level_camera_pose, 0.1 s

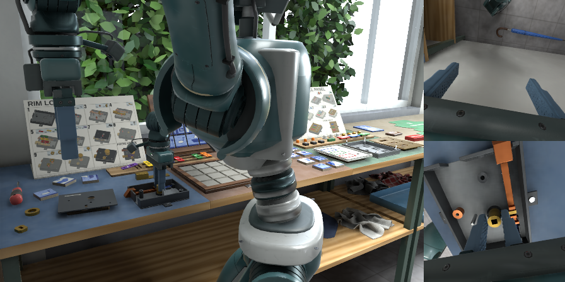R -160 419 1047, -1 100 -1, -51 0 86, 24. L -217 133 507, 1 100 0, 43 0 -90, 110. Base. Camera 452, 0 25 97, 100 -2 0
R460605512499600499449500586024 L446533377501600500543500410110 B500500500

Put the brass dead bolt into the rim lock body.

R460602512499600499449500586024
